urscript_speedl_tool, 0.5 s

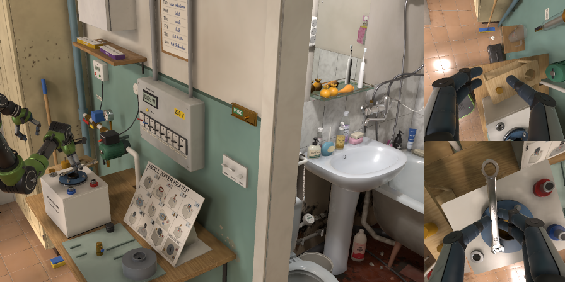R -595 955 1889, 24 96 13, 37 3 -93, 8, tips 0 -13 144, 12 13 146, -12 12 146. L -867 886 2090, 11 94 33, 91 -22 35, 42, tips 0 30 146, 12 -28 146, -12 -29 147. Base. Camera 1207, 0 40 92, 100 -1 0

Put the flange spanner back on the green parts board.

speedl(in_tool([0.026, -0.004, -0.015, -0.01, 0.01, -0.02]), a=5) # right
rq_move(255) # right
set_thumb([0.000, 0.000, 0.000]) # right
set_index([0.000, -0.002, -0.001]) # right
set_middle([0.000, -0.002, -0.001]) # right
speedl(in_tool([0.000, -0.001, -0.001, 0.00, 0.00, 0.00]), a=5) # left
rq_move(170) # left
set_thumb([0.000, 0.000, 0.000]) # left
set_index([0.000, 0.000, 0.000]) # left
set_middle([0.000, 0.000, 0.000]) # left
set_base([0.000, 0.000, 0.000])
